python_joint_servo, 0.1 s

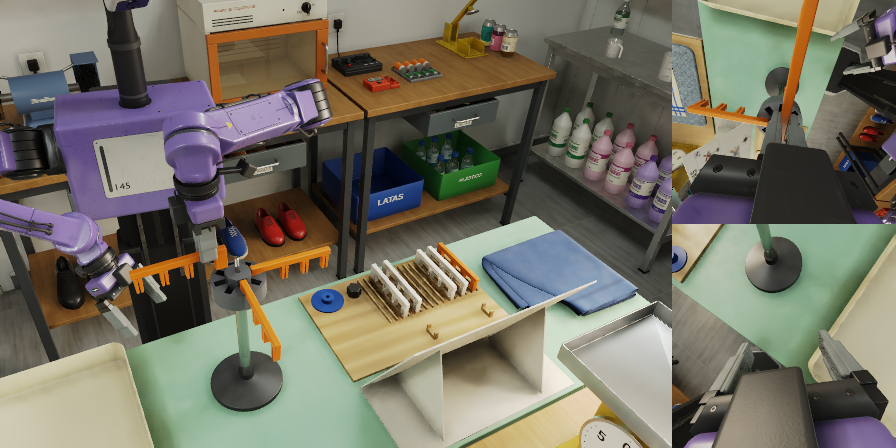R joints 125 46 45 140 50 41 -136, 391 -62 130, 35 44 -83, 78 -62 -1, 94. L joints 123 18 80 71 -16 -126 15, 530 64 374, -1 1 -100, -99 -13 1, 11. Torso joints 824. Base. Camera 1311 -13 1006, -74 29 -60, 34 94 3
right.servo_j([2.178, 0.804, 0.787, 2.446, 0.877, 0.713, -2.371])
right.gripper.move(0.094)
left.servo_j([2.140, 0.312, 1.389, 1.235, -0.285, -2.195, 0.254])
left.gripper.move(0.011)
torso.move(0.824)
base.move(0.000, 0.000, 0.000)

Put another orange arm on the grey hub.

right.servo_j([2.178, 0.805, 0.786, 2.447, 0.877, 0.712, -2.371])
left.servo_j([2.118, 0.315, 1.388, 1.261, -0.330, -2.146, 0.245])
left.gripper.move(0.000)
